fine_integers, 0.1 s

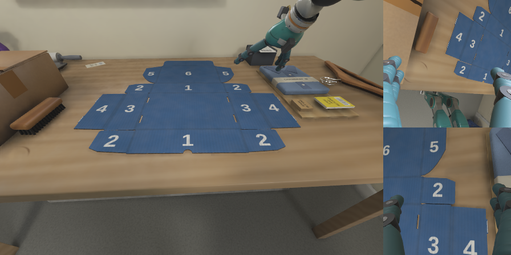R 711 -226 862, 57 15 -81, 9 -99 -13, 126, tips 0 -75 146, 12 74 147, -12 74 147. L 466 434 993, 33 -34 -88, 28 -85 43, 126, tips 0 75 145, 12 -74 147, -12 -74 147. Base. Head 0 42. Camera 192 0 1037, 74 0 -67, 0 -100 0
71055,-22610,86177,-28549,-667,-8995,12610,0,-7494,14556,1152,7368,14672,-1152,7369,14671,46640,43401,99303,26618,4983,3850,12610,0,7513,14545,1151,-7407,14654,-1152,-7406,14654,0,0,0,-5,7330

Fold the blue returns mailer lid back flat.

71068,-22636,86184,-28541,-663,-8996,12610,0,-7487,14559,1152,7360,14675,-1151,7360,14675,51231,41670,95212,26240,5232,4347,12610,0,7513,14545,1152,-7406,14654,-1151,-7406,14654,3,-10,0,2,7326
